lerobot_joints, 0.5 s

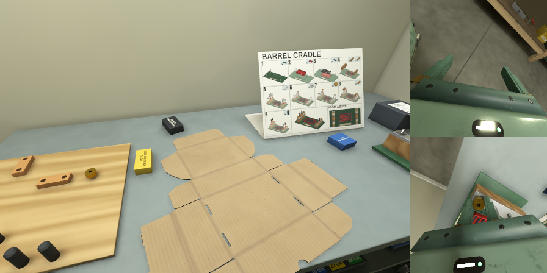R joints 108 82 -72 50 -154 135 144, 401 -727 939, 0 0 -100, 75 66 0, 25. L joints -1 25 -47 35 78 -77 45, -113 357 383, -86 -8 -51, -27 91 31, 110. Torso joints 186. Base. Head -14 34. Camera 223 -22 1236, 80 -20 -56, -25 -97 0
{"right_j1.pos": 108.3, "right_j2.pos": 82.3, "right_j3.pos": -71.6, "right_j4.pos": 49.9, "right_j5.pos": -153.7, "right_j6.pos": 134.9, "right_j7.pos": 143.8, "right_grip.pos": 23, "left_j1.pos": -0.9, "left_j2.pos": 25.4, "left_j3.pos": -46.8, "left_j4.pos": 34.5, "left_j5.pos": 78.0, "left_j6.pos": -77.1, "left_j7.pos": 44.6, "left_grip.pos": 100, "t1.pos": 185.9, "forward.pos": 0.0, "left.pos": 0.0, "turn_left.pos": 0.0, "pan.pos": -14.2, "tilt.pos": 34.3}

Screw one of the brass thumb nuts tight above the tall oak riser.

{"right_j1.pos": 106.1, "right_j2.pos": 82.0, "right_j3.pos": -68.8, "right_j4.pos": 49.5, "right_j5.pos": -154.8, "right_j6.pos": 135.4, "right_j7.pos": 165.5, "right_grip.pos": 18, "left_j1.pos": -0.9, "left_j2.pos": 25.4, "left_j3.pos": -46.8, "left_j4.pos": 34.6, "left_j5.pos": 78.0, "left_j6.pos": -77.1, "left_j7.pos": 44.7, "left_grip.pos": 100, "t1.pos": 185.9, "forward.pos": 0.1, "left.pos": -0.1, "turn_left.pos": 0.0, "pan.pos": -14.2, "tilt.pos": 34.3}
